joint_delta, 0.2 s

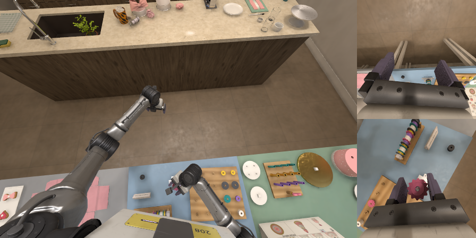R joints -15 12 -44 114 38 -97 89, 112 12 235, -49 41 -77, 64 77 0, 46. L joints 32 21 -38 79 34 -94 30, 542 202 273, 0 0 -100, 0 -100 0, 94. Torso joints 679. Base. Camera 215 8 1002, 36 5 -93, 15 -99 0

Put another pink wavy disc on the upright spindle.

R502499510481525507484496 B500500500
